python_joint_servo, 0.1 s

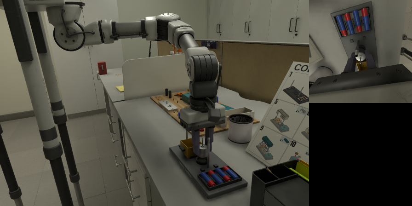R joints 8 92 106 97 90 74 -15, 539 -424 60, 0 0 -100, -100 0 0, 27. Torso joints 651. Base. Camera 263 -887 382, 28 90 -32, 94 -32 -7
arm.servo_j([0.134, 1.611, 1.857, 1.701, 1.568, 1.283, -0.258])
arm.gripper.move(0.027)
torso.move(0.651)
base.move(0.000, 0.000, 0.000)

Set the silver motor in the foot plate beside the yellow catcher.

arm.servo_j([0.136, 1.606, 1.862, 1.698, 1.574, 1.278, -0.258])
arm.gripper.move(0.023)
